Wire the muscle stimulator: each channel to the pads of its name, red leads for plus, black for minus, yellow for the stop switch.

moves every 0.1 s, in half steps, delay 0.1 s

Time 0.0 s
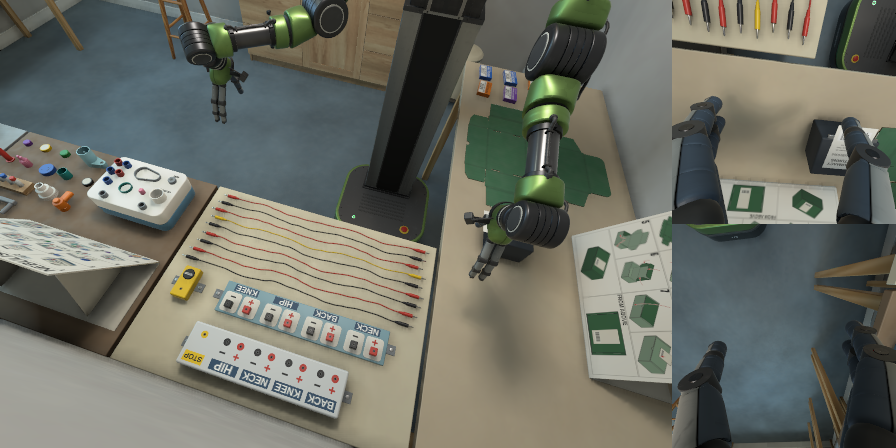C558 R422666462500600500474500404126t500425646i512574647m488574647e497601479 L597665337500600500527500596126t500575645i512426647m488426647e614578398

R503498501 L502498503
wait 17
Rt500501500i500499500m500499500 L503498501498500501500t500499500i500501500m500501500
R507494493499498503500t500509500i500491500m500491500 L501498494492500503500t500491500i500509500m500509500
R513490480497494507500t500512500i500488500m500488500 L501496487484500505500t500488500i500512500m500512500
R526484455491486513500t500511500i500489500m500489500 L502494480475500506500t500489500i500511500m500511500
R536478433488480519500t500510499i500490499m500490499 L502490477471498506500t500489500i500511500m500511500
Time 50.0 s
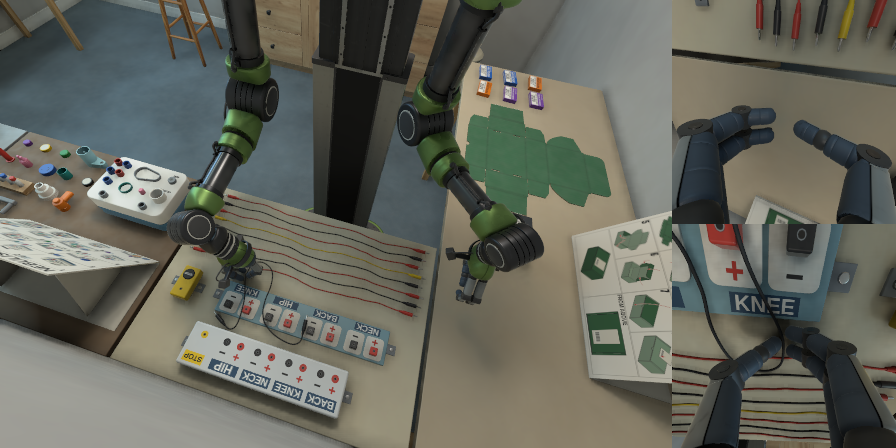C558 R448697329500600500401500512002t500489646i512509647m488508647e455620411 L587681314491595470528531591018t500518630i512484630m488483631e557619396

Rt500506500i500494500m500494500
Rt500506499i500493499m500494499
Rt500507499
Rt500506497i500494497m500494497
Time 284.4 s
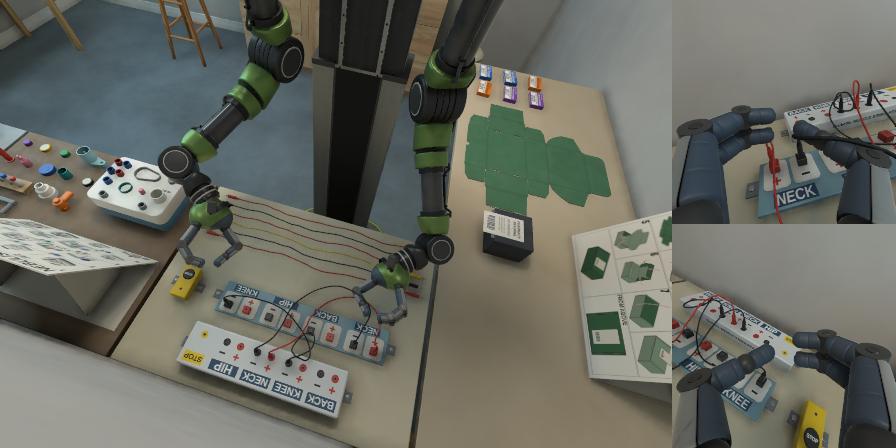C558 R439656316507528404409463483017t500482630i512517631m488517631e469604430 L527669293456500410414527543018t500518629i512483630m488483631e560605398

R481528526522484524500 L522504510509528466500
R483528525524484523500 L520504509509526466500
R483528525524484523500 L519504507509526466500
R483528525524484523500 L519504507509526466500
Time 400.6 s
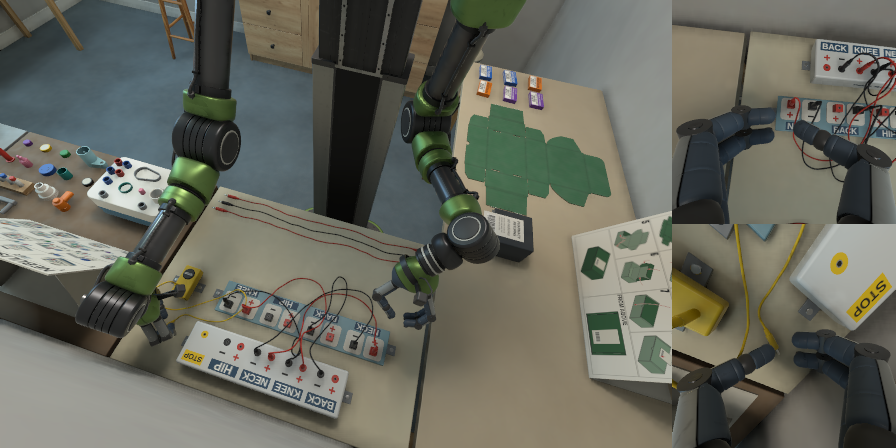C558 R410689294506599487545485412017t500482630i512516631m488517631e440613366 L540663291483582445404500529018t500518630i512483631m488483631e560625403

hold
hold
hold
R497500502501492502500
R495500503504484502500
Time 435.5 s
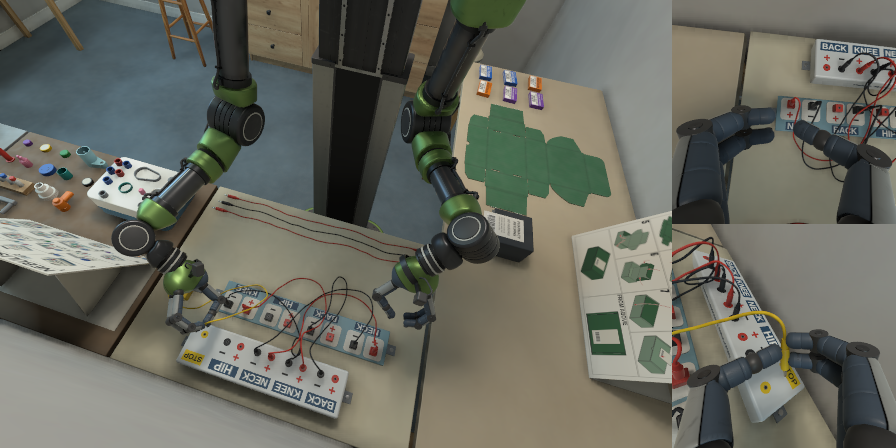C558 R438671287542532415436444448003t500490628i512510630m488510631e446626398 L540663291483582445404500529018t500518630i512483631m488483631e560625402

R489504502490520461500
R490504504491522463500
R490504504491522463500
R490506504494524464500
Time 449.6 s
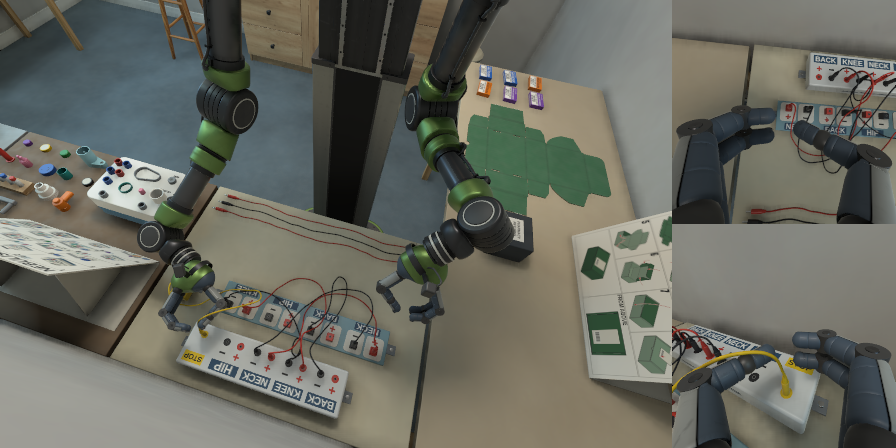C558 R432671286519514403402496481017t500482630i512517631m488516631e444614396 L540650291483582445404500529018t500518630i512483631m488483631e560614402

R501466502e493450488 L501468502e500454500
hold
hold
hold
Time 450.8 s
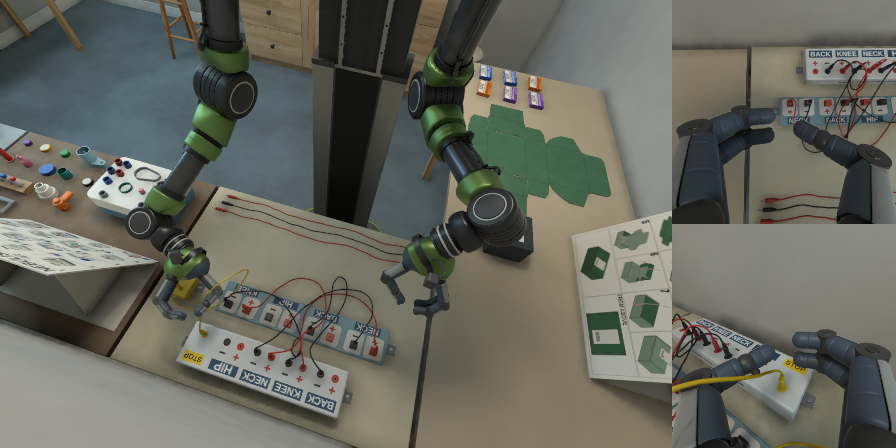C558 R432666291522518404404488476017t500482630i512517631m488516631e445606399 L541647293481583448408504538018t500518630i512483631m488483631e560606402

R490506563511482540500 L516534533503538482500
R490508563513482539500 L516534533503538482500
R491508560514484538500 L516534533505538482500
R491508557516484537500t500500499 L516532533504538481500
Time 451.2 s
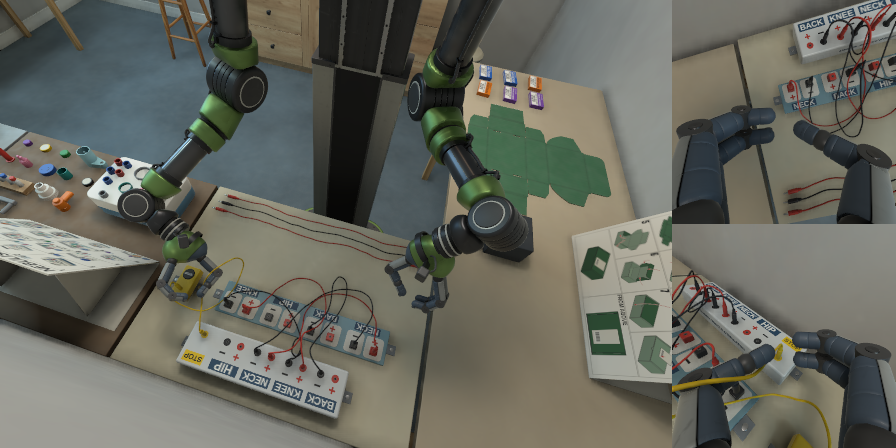C558 R430668303527531409414466463017t500482630i512517631m488516631e449608406 L544653300479586454421513560018t500518630i512483631m488483631e559606401

R491508557518484536500 L516532533504538481500
R491508557518484536500 L517534534504538481500
R490506556520486535500 L517534534504538481500
R491506557521486534500 L517534534504538481500
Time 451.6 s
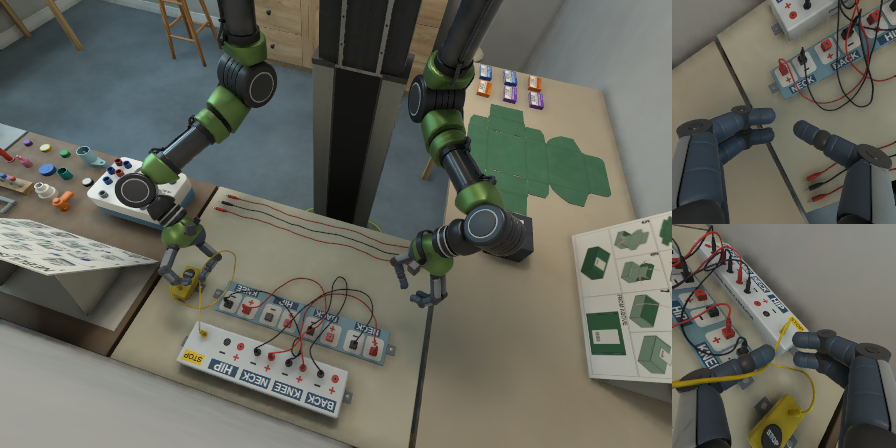C558 R428670313527546415427453451017t500482629i512517631m488516631e454608411 L547659305479590461439520577018t500518630i512483631m488483631e560607400

R490506556521486534500 L514534534503540482500
R490508556523484533500 L514534534503540482500
R490508556523484533500 L514534534503538482500
R491508557525486532500t500500501 L516536533503538482500
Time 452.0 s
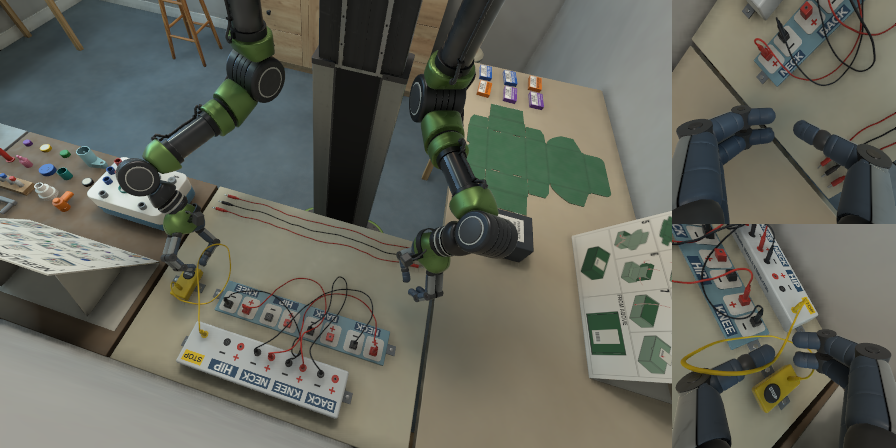C558 R426671322523562425442447438017t500482629i512517631m488516631e458608416 L549666311481592467461524589018t500518630i512483631m488483631e560607400

R491512569528488530500 L516536533503538482500
R493518580531490528500 L517534534504538481500
R493526594534494524500 L517532534504538481500
R493534606535496523500 L517532534504538481500
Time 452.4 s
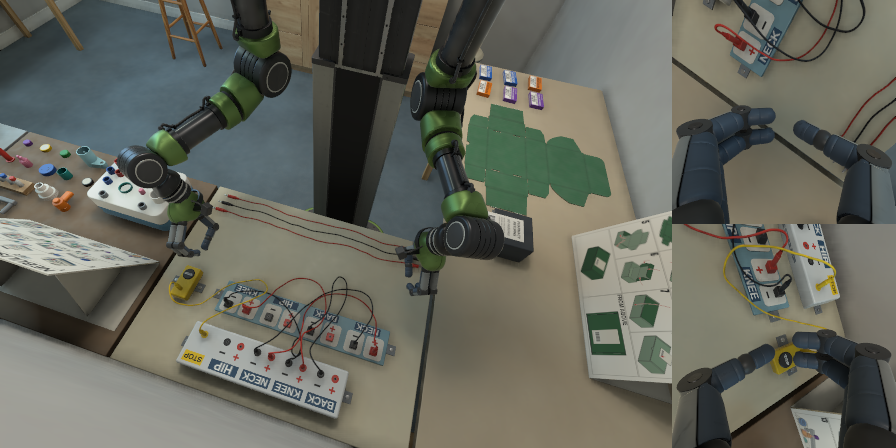C558 R425674335516577438456450426017t500482630i512517631m488516631e462608420 L552672316484595473485525596018t500518630i512483631m488483631e561606401

R494538615538500519500 L514532534504540481500
R493538617539500518500 L514534534504538481500
R495538616543500516500 L515536535504538481500
R493538613543498516500 L517540539505534482500
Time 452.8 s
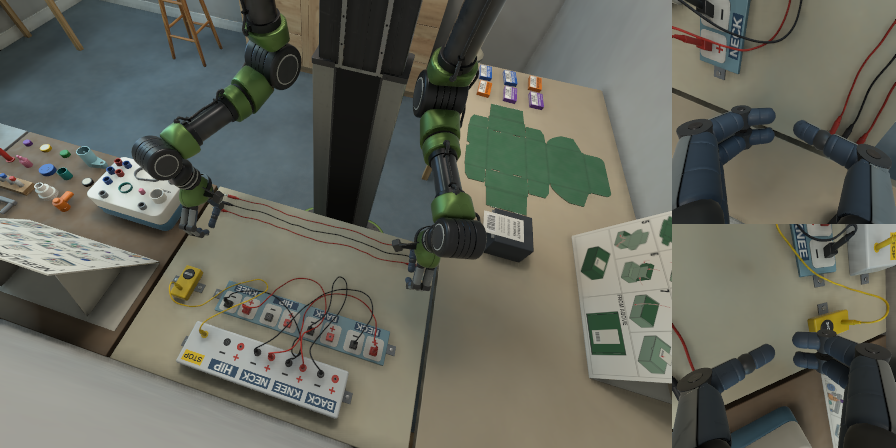C558 R423681354507590457461463416017t500482630i512517631m488516631e467607426 L555678322489597478510523597018t500518630i512483631m488483631e562606402

R494538603543498513500 L520544544511528484500
R493540594541496510500 L524552549517522485500
R494544577540494508500 L527558554523514488500
R492546562539490506500 L528562556527508490500
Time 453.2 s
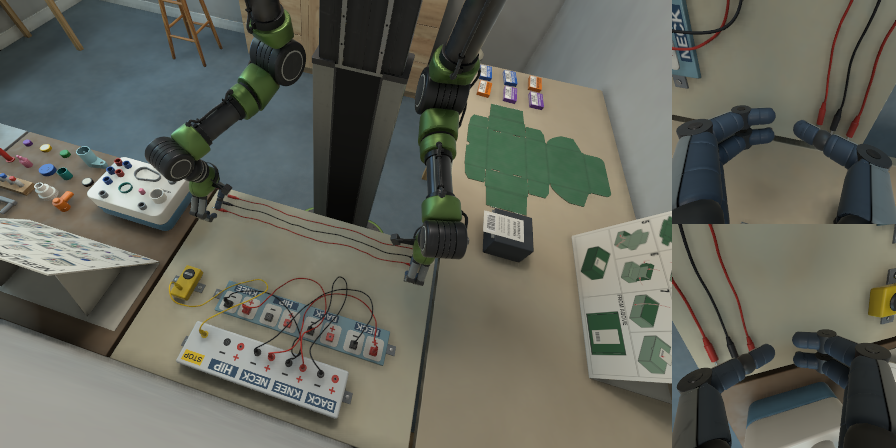C558 R422688372502598481465482408017t500482630i512517631m488516631e470606429 L559686330495599486528514595018t500518630i512483631m488483631e563606404

R493538542533490503500 L524552549524502492500
R495528529523492502500 L518540536517500494500
R496514517513496501500 L509522522510500496500
R499506510
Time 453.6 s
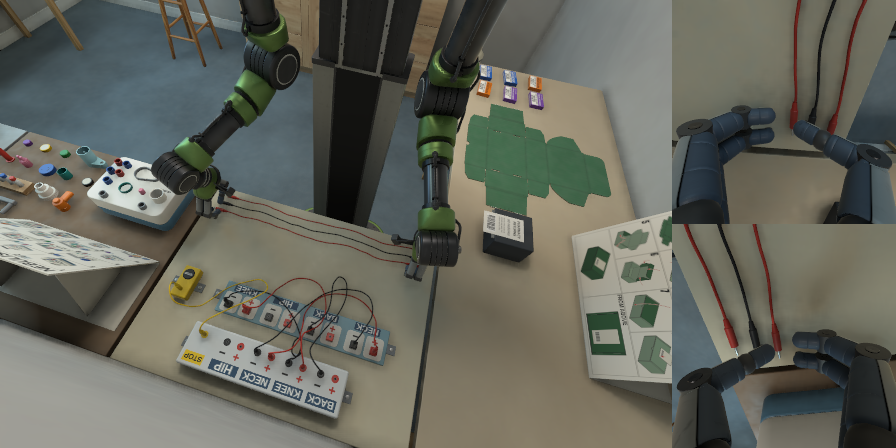C558 R421695380500600498470498405017t500482630i512517631m488516631e466607426 L563695338500600499530501595018t500518630i512483631m488483631e563606401

L503502505502500499500
L501498502
hold
R502502499 L500500500500498500500
R507514500500496500500 L502514503500492500500
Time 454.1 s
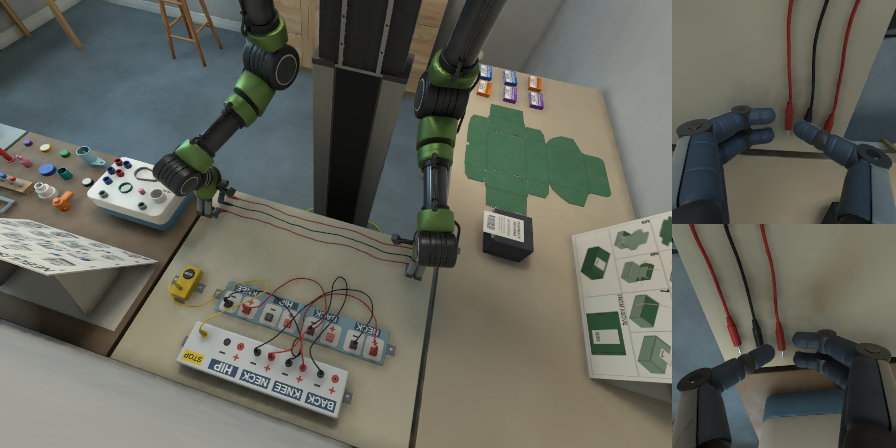C558 R421695381500600500470500405017t500482630i512517631m488516631e466607426 L563695339500600501530499595018t500518630i512483631m488483631e563606401

R510526501500494500500 L501526506500486500500
R511530503500494500500 L501530506
R506528501 L500526504
R502528503 L501520502
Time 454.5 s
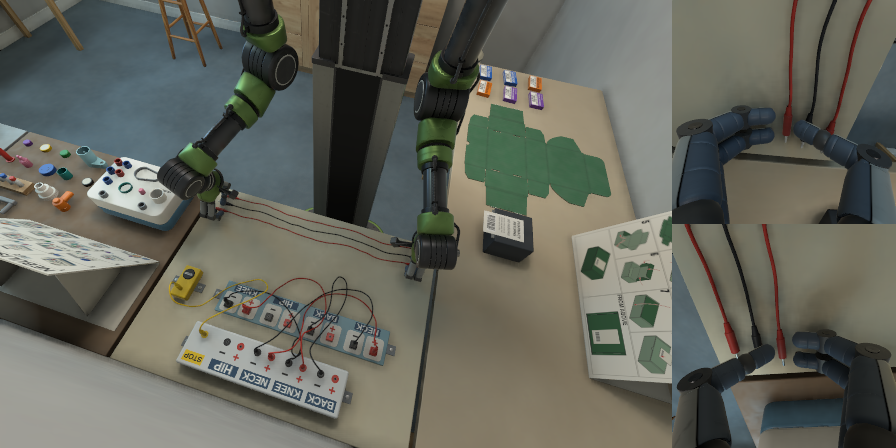C558 R422698381500600500472500404017t500482630i512517631m488516631e465607426 L563698339500600501525499597018t500518630i512483631m488483631e562607400

R501528502 L501516502
R501522502 L500516504
R500520500t500503501i500496500m500496500 L501516506
Ri500495500m500495500 L500518504
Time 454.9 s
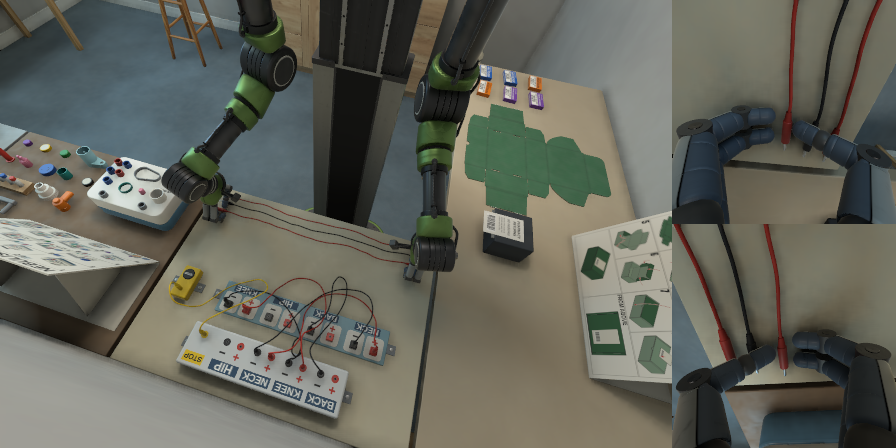C558 R423702381500600500473500404016t500483628i512517631m488516631e464607425 L563701339500600501524499597017t500517629i512483631m488483631e562607398

L500520504t500498502i500504500m500504500
R499512498t500502502i500496501m500496501 Li500504501m500504501
R501508497t500502502i500496501m500496501
R501506497i500496501m500496501 L500514500t500498503i500503502m500503502
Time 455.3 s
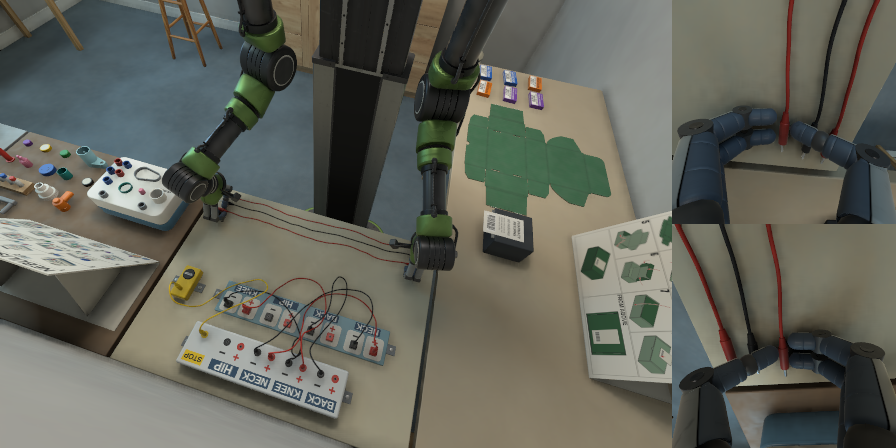C558 R423702381500600500473500404008t500487627i512512629m488511629e464607424 L564702340500600500524499597011t500514627i512486629m488486629e562607398

R501504497t500497502i500496501m500499501 L500510500i500503502m500503502
R502504499t500498501i500501500 L500508500i500503501m500504501
R502502499t500501500i500500499m500499499 L500506500t500498502i500504501m500504501
R501500502t500504499i500499499m500498499 L500506500t500502502i500504501m500499501
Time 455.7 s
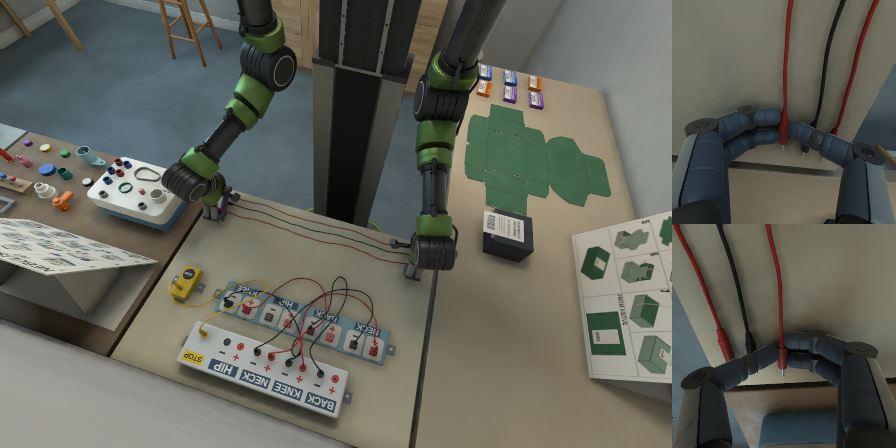C558 R422702381500600500473500404005t500486628i512509630m488509630e464607425 L564702340500600501524499597006t500512628i512489630m488489630e562607399

R501498502i500498499 L500504500i500499500m500499500
R500490500t500504499i500497499 Lt500499500i500500499m500501499
R501480497m500497499 L501502502t500497498i500501498m500504498
R496464482i500497499m500496498 L501494502t500496498i500503498
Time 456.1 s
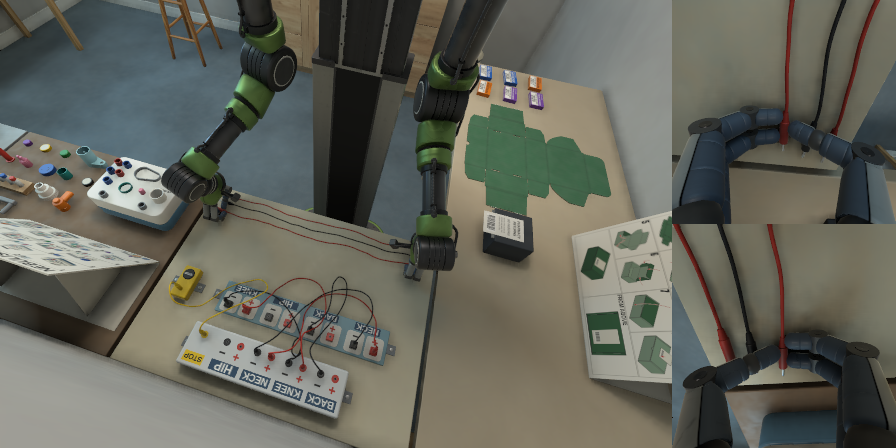C558 R422702381500600500473500404004t500488628i512509630m488509630e465607425 L564702340500600501524499597006t500512628i512490630m488489630e562607399

R491456468 L499482498i500503499
R491464468t500504498 L494466483496500500500t500497499
Ri500497498 L490456469492500503500
R500494496 L493464469t500497499
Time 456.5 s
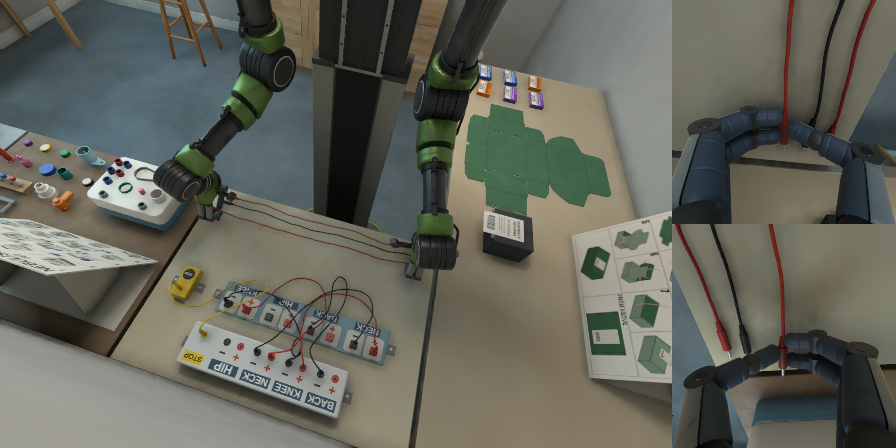C558 R421695377500600500473500404003t500488628i512509630m488509630e464607424 L563699339500600500524500597004t500511627i512490630m488490630e562607400

Ri500496498 L497480483i500503499
hold
Rt500501500i500498499m500498499
hold
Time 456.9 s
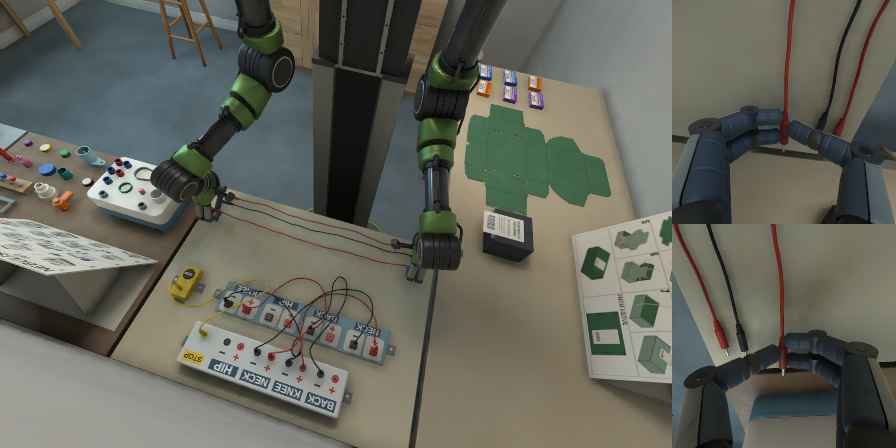C558 R421694376500600500473500404003t500488628i512509630m488509630e463607424 L562695335499600497524503597004t500511628i512490630m488490630e562607400

hold
hold
L498500501
hold
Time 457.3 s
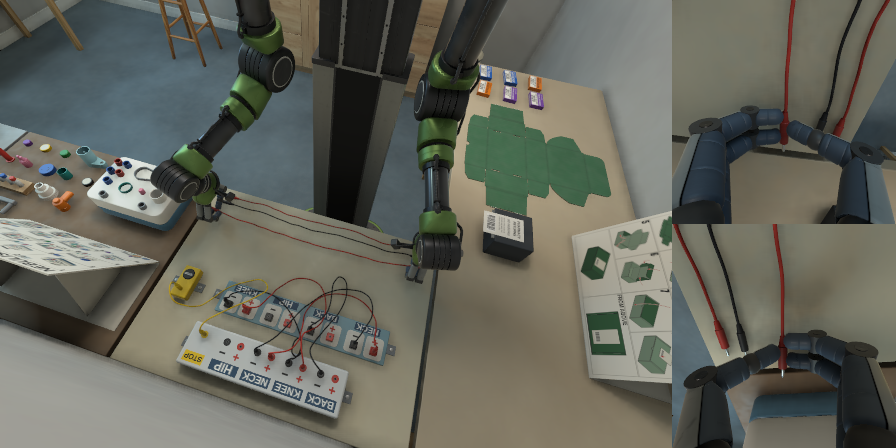C558 R421694376500600500473500404004t500488629i512508630m488509630e463607424 L562695335499600497524503597004t500511628i512491630m488490630e562607400

hold
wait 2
R499494491494500499500t500502499 L496496490497498502500t500494497i500504498m500505498
R498488475488500496500 L491490478493498507500t500488492i500510494m500510495
R496478453477502493500 L483478454484496512500t500482485i500515490m500516490
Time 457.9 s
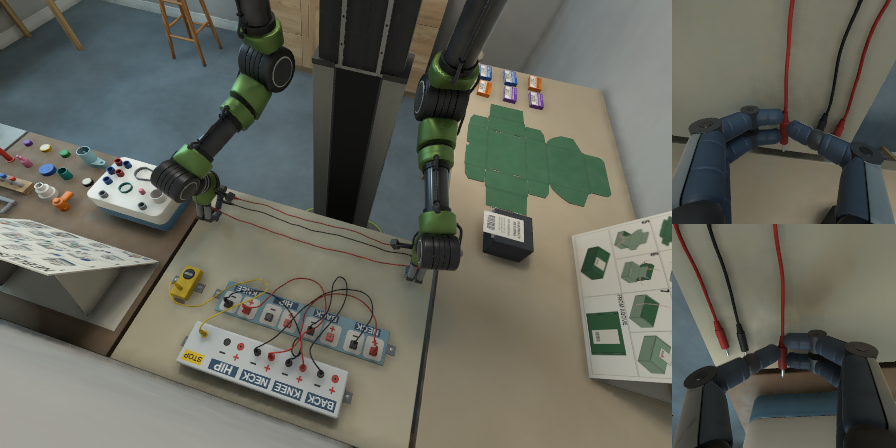C558 R421695376500600500473500404004t500488629i512508630m488509630e463607424 L562695335499600497524503597004t500511628i512491630m488490630e563607399

R498472433467502492500 L475470438480496517500t500483487
R497464417460502492500 L471462424476496522500i500515490
R498460409458502489500 L468460419475496525500t500484488m500516490
R500460410457502487500 L467460421474494526500
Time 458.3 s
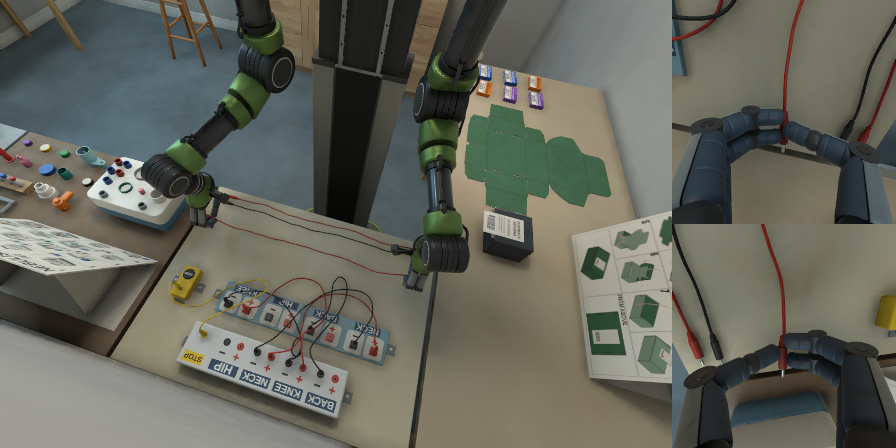C558 R421690365504598483472485405004t500488628i512508630m488509630e464607424 L558690325490599487521515597000t500508626i512492630m488491630e562607398

R506462416457502484500 L466462431476494527500
R519470432458502482500 L467466447478492528500
R530474446458502479500 L467470459480490532500
R538478459461504475500 L469472472481490533500
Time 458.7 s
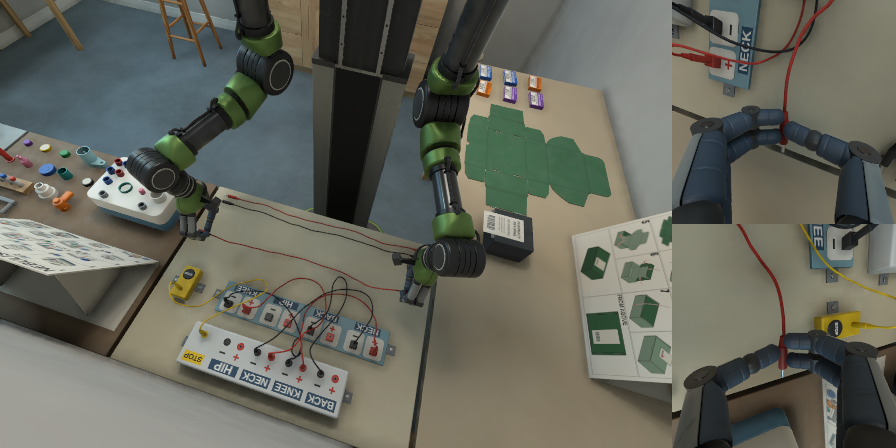C558 R421684351510592462469466411004t500488628i512508630m488509630e463607422 L552684313478594474515529594000t500508626i512492630m488491630e561607395

R543480463461506475500 L469472477481488533500
R544482465462506474500 L469474481482488535500
R546484464462506474500 L468476480482488535500
R546482464464506473500 L468474480482488535500
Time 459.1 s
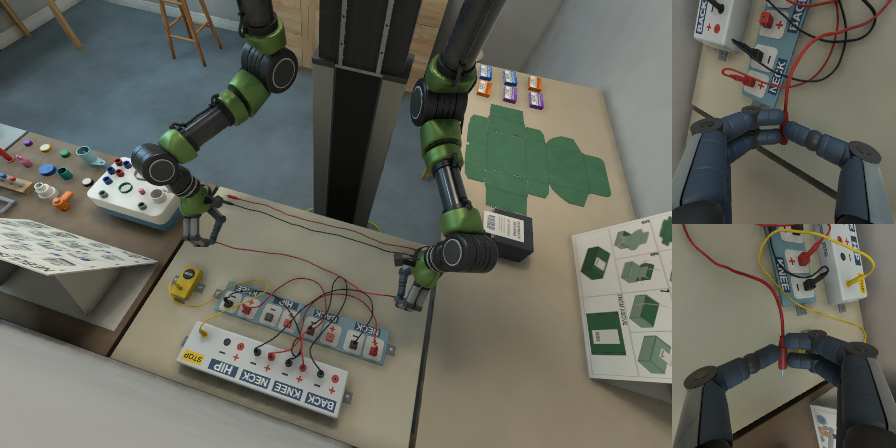C558 R429680342522576439460450423004t500488628i512508630m488509630e465607424 L545679307461583461500543590000t500508626i512492630m488491630e560607397

R548482463464506473500 L467474478482488535500
R549480462463506471500 L466472479483488537500
R549482462463506471500 L466474479483488537500
R551480461463508471500 L466472479485488536500
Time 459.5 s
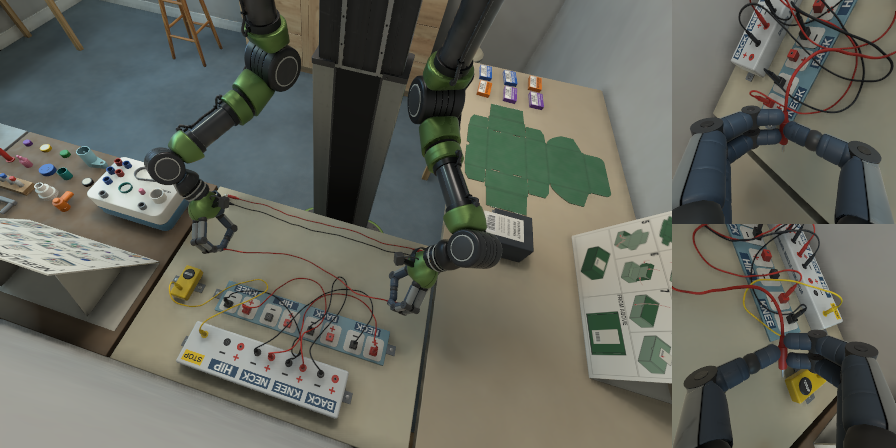C558 R437677335530557424449442437004t500488628i512508630m488509630e467607425 L539674303448569450484550585000t500508626i512492630m488491630e559607399

R553480460465508470500 L466472479485488536500
R554480459466508469500 L463472478485488536500
R555478456467506466500 L463472478485488536500
R557478452467506466500 L466472479485488536500
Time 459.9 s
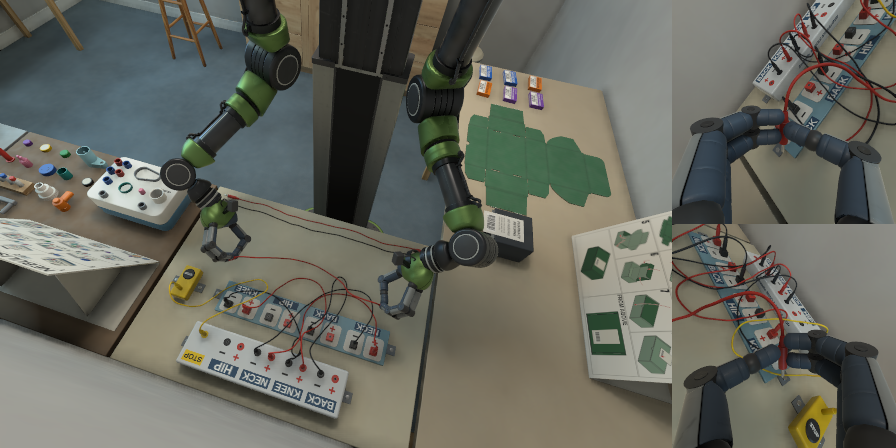C558 R446673327534534412436440452004t500488628i512508630m488509630e467607426 L533669299439552440467552579000t500508626i512492630m488491630e559607400

R559478451470506467500 L467474481487488536500
R562478452472506466500 L471476483489486535500
R561480455474508467500 L473478486490484537500
R559488458478512464500 L478480490492482536500
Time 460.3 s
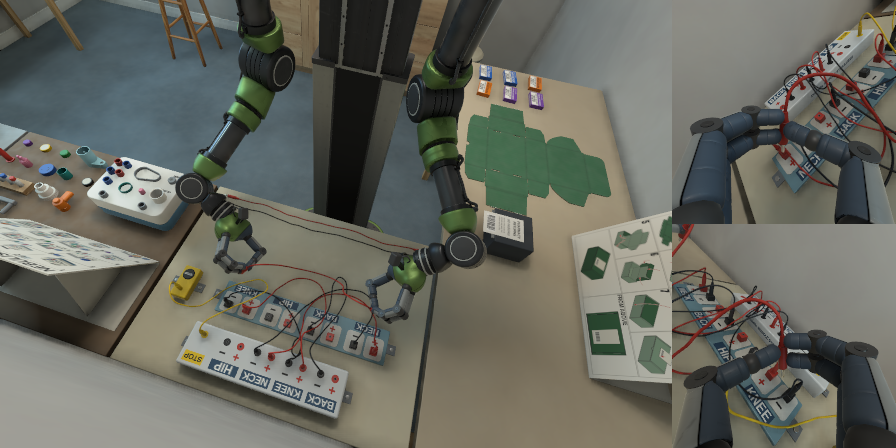C558 R456668318535510407423447465004t500488628i512508630m488509630e463607425 L526664295435533432450549572000t500508626i512492630m488491630e559607400

R556494461482516464500 L479482492493480538500
R557502462486518462500 L479482492495480536500
R558504464488522462500t500503498i500497499m500497498 L479482492495482536500
R561508462494524464500t500504498 L478482490496482535500
